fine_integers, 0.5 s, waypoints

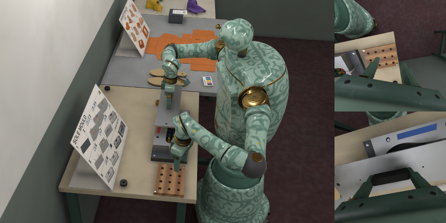R 378 -127 142, 0 0 -100, 23 97 0, 90. L 399 344 172, 1 1 -100, 59 80 1, 59. Base. Camera 632 1392 1262, -13 -78 -61, -99 13 4
37813,-12735,14192,3568,31205,38,8977,39872,34439,17200,9829,29809,193,5879,0,0,0

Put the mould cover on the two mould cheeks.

37563,-2439,14137,3426,31163,129,7972,39824,34476,17178,9824,29802,175,5879,15,-9,-2
